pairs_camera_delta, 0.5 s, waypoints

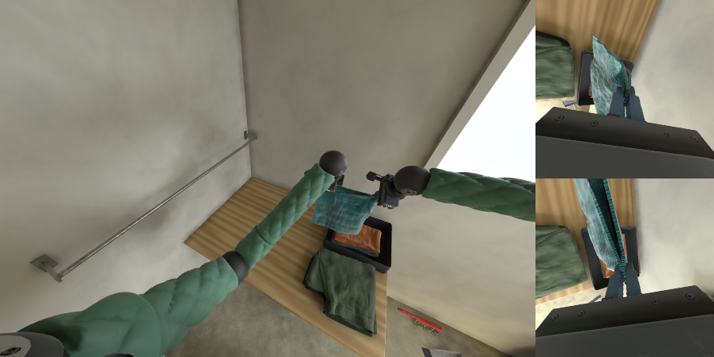R 431 80 719, 3 35 94, 33 -89 32, 7. L 270 39 772, 26 42 87, 33 -88 33, 6. Base. Head 9 37. Camera 1704, -1 -79 -61

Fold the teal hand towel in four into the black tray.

R: position x=+1 y=+0 z=+0 rotation rx=+0.0 ry=+0.1 rz=+0.0 grip=+1 | L: position x=+1 y=+0 z=+0 rotation rx=+0.0 ry=+0.1 rz=+0.2 grip=-2 | base forward=+43 left=-46 turn_left=-5.1 | head pan=+0.4 tilt=-0.1
